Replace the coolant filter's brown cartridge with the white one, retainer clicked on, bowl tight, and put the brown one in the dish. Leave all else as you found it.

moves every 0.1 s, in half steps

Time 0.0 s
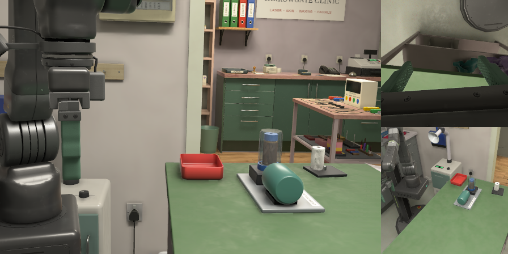C512 R459540389500600500471500596110e422449467

R500500502
R506496511500504500500
R515492524500510500500
R530488543500520500500
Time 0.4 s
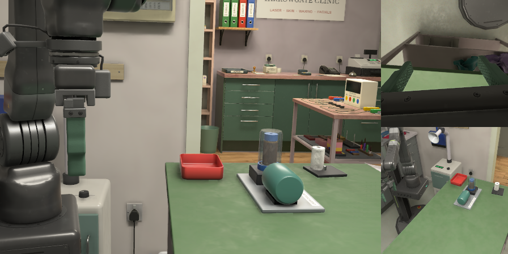C512 R462539392500600500476500597110e422448468

R542482562500528500500
R549478576500534500500
R554476581500536500500
R556478582500538500500
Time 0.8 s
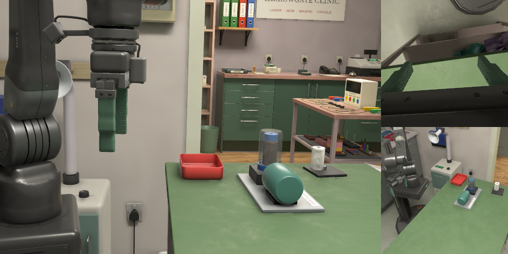C512 R473535407500600500501500600110e419447476

R556478582500538500500
R556476583500538498500
R556476583500538498500
R556478583502538498500
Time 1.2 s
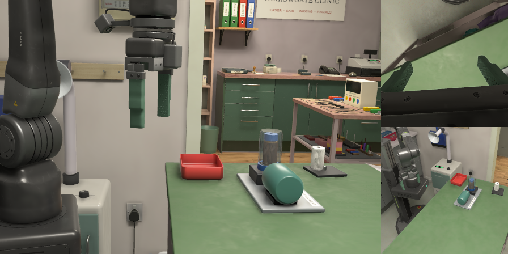C512 R484530425500600499530501596110e416446482

R560478584502538498500
R561480589500538500500
R562482591500538500500
R563486589500538498500
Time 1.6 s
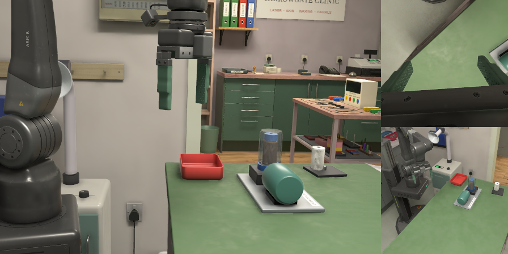C512 R498526444500600499555501583110e417446484

R561490587502538498500
R561492589502538498500
R562494591502538500500
R564498591500536500500
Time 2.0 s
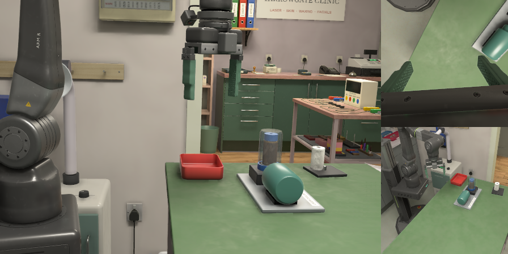C512 R511525463499600500576501565110e423447486

R564500591500536498500
R564500591500536498500
R562500591502536498500
R564500591502534498500
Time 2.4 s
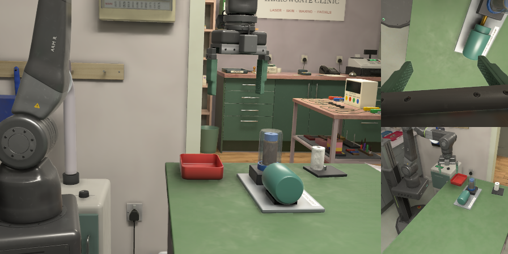C512 R525525482500600500591500542110e433449490

R564498591502534500500
R562500593500536500500
R562500591500536498500
R560498591500534498500
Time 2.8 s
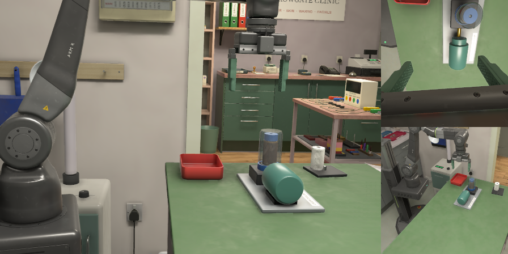C512 R539525502500600499599501517110e446453496

R561498589502534498500
R559500588502534498500
R556500583500532500500
R545498569500526500500
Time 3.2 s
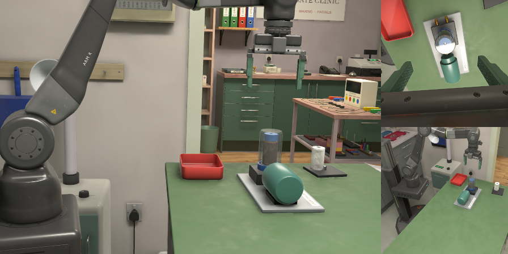C512 R552525521499600499600501493110e459461505

R533498548500520498500
R517498524500536498500
R504498509502564500500
R500500500502560500500
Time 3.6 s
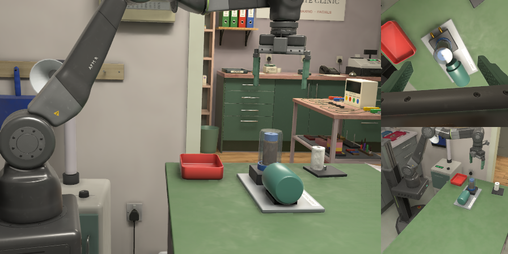C512 R555525526499600500592501460110e464465509

R498498498500530498500
hold
R496498499500500500500
hold
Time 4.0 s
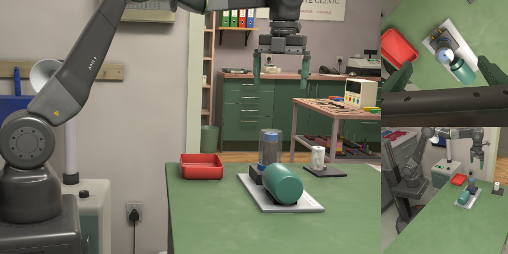C512 R555525526500600500589500454110e464464509

hold
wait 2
R496496499
hold
R496498499
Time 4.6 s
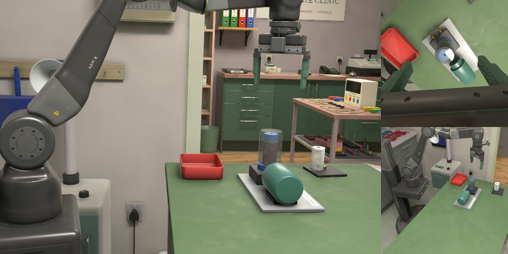C512 R555525526500600500589500454110e464464509

hold
hold
R495508495500506500472
R492518490500512500500
R487532483500520500500
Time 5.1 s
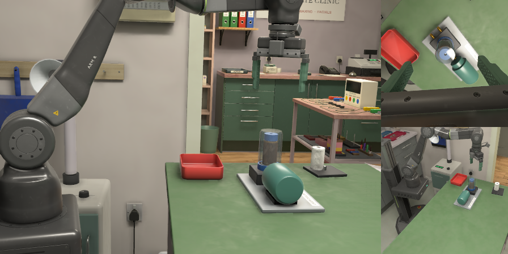C512 R554528524500600500586500448110e463464508

R484544478500526500500
R484552478500530498500
R488556481500532498500
R491556486500532500500
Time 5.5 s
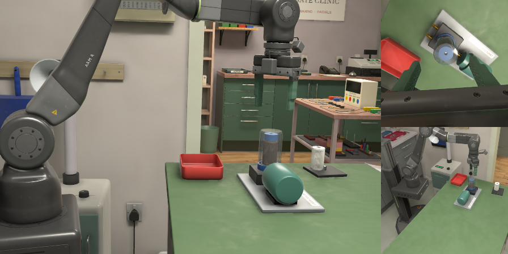C512 R551539520500600500572500430082e461462506

R495554493500528500500
R497542497500520500500
R496526499500512500500
R498510500500506500500
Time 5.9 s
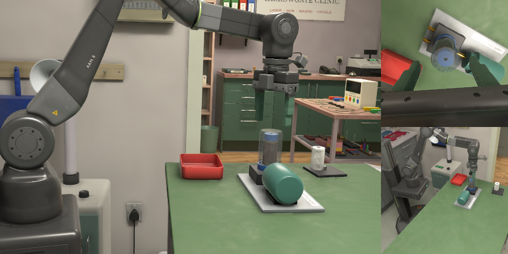C512 R551547519500600500562500421082e463463507

hold
hold
hold
R497504497500506500500
R497510497500510500500
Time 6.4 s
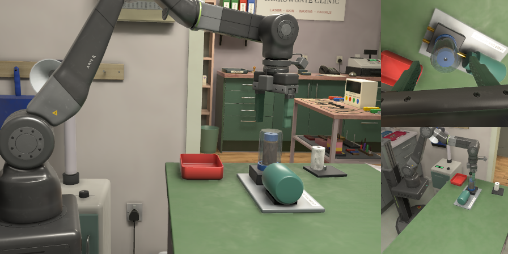C512 R551548519500600500559500419082e463463507

R495522495500512500500
R495534495500512500500
R497544495500508500500
R498548500
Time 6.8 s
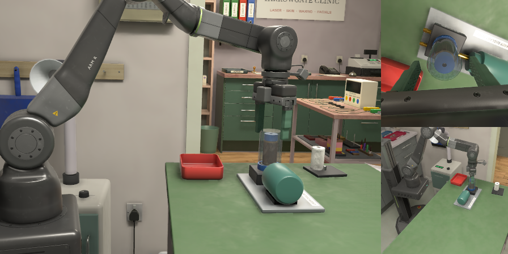C512 R551556519500600500554500416082e464464507

R498544500
R498532500
R498516500
R498504500
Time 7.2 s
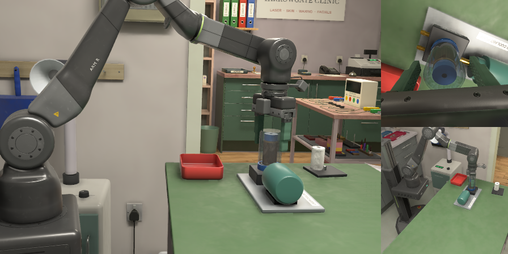C512 R551562519500600500554500416082e467466508

hold
R498498500500500498469
hold
hold
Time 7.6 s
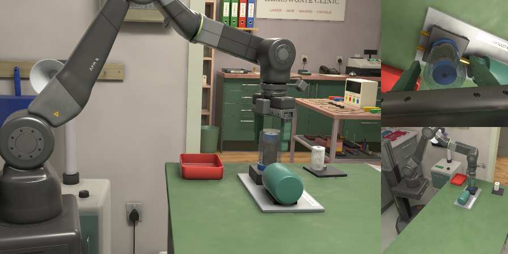C512 R550562519500600500554500416082e466466507

hold
hold
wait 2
R498502500500500500492
R498504500500496500500
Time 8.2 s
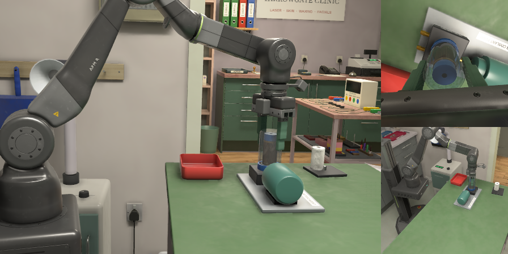C512 R551562519500600500554500416058e466466508

R498506500500470500500
R498506500500446500500
R498506500498456500500
hold
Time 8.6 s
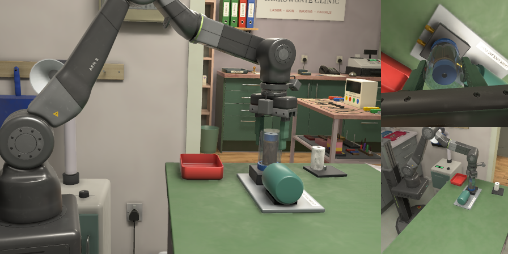C512 R551562519500600500574500433058e466466508

hold
hold
R498504500498454500500
R498504500498410500500
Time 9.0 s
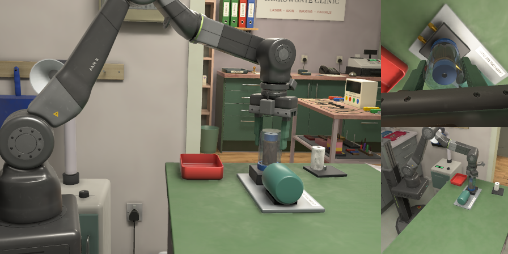C512 R550562519500600500587500451058e466466508

R498504500498394500500
R498502500498392500500
R498502500498392500500
R498502500500392500500
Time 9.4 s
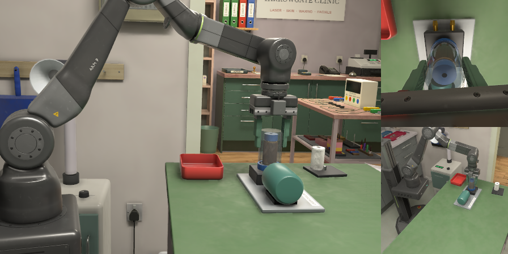C512 R550562519500600500596500527058e466466508

R498502500500392500500
R498500500500392498500
R498500500500392498500
R498500500500392498500
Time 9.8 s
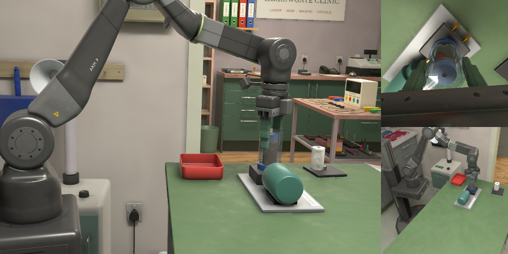C512 R550562519499600500549500587058e466466508

R498500500500392498500
R498498500500392498500
R498498500500392498500
R498498500500392498500
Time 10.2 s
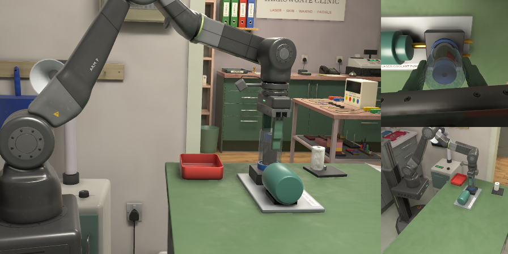C512 R550562519500600500471500596058e466466508

R498496500500394500500
R498496500500394500500
R498496500500394500500
R498496500502392500500
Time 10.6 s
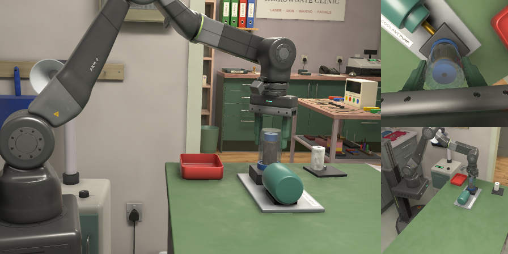C512 R550562518500600500412500547058e466466508

R498494500502392500500
R498494500500394500500
R498494500500394500500
R498494500500394500500
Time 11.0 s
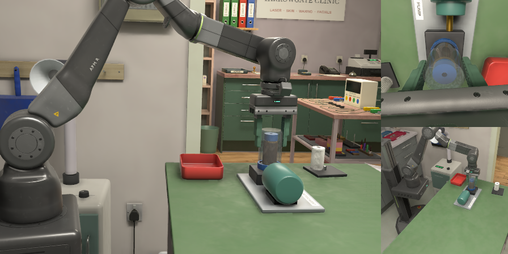C512 R551562518500600500405500470058e466466508

R498492500500392500500
R498492500500392500500
R498492500500394500500
R498490500500394500500
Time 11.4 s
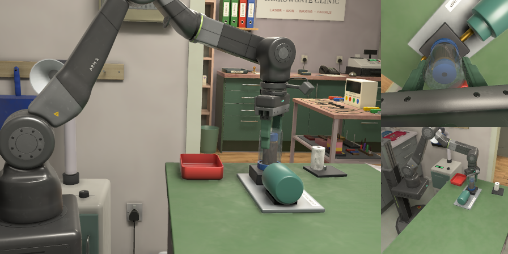C512 R551562519500600500454500411058e466465508

R498490500500392500500
R498490500500400500500
R498490500500438500500
R498490500500476500500
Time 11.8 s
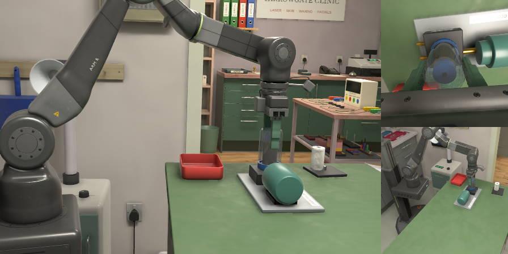C512 R551562519500600500510500401058e466465507

hold
hold
R498494500
R498498500500502500511
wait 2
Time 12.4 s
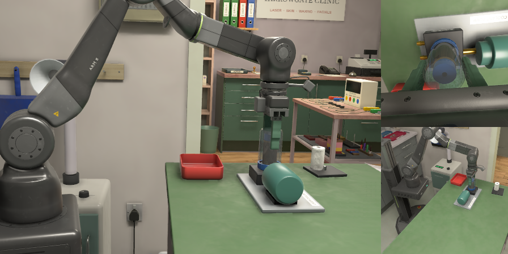C512 R551562519500600500511500401058e466465507

hold
hold
hold
R498500500500506502500
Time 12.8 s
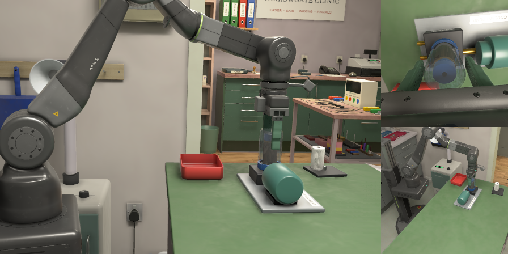C512 R551561519500600500510500401069e466465507

R496500499500546500500
R498500500500588500500
R498498500500608500500
R498500500500612500500
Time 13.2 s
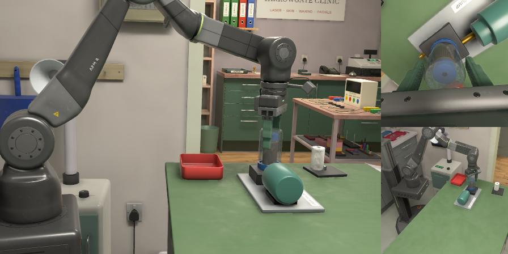C512 R551561519500600500449500414069e466466508

R498500500500612500500
R498498500500612500500
R498498500500612500500
R498498500500612500500
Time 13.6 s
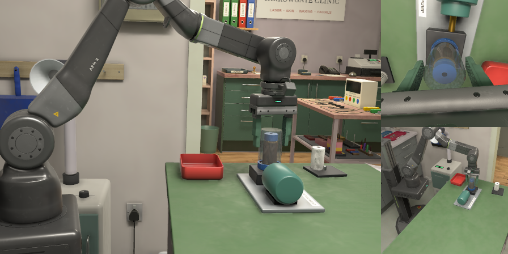C512 R550562519500600500402500480069e466466508

R498498500500612500500
R498498500500612500500
R498498500500612500500
R498498500500612500500
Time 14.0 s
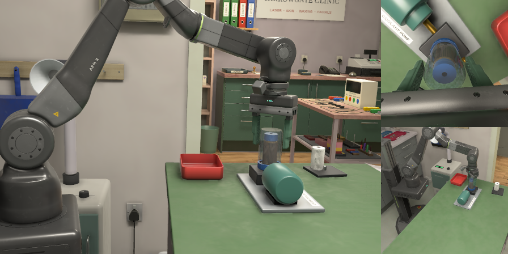C512 R551561519500600500419500559069e466466508

R498498500500612500500
R498500500500612500500
R498500500500612500500
R498498500500612500500
